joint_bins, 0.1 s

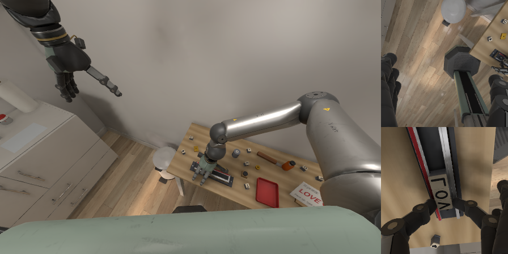R joints 81 29 -114 121 -63 -25 29, 372 -89 51, 7 9 -99, -85 53 -1, 20, tips 0 -20 144, 23 80 145, 0 18 147, -23 79 145. L joints -26 142 42 104 -80 44 -131, 489 300 464, 0 0 -100, 0 -100 0, 126, tips 0 76 145, 23 -74 147, 0 -74 147, -23 -74 147. Torso joints 828. Base. Camera 130 -3 727, 61 -3 -79, -4 -100 0

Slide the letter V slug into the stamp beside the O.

129 128 127 128 129 129 127 44 128 127 128 128 128 128 128 129 128 128 128 128 128 128 128 128 128 128 128 255 128 128 128 128 128 128 128 128 128 128 128 128 128 128 128 128
